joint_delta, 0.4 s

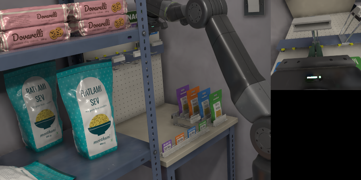R joints -7 45 27 7 79 -13, 797 56 347, 45 17 -88, -35 94 1, 3. Torso joints 332. Base. Camera -539 658 547, 89 -36 -27, -40 -91 -10

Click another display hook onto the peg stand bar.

R500501530501468497497 B500500500
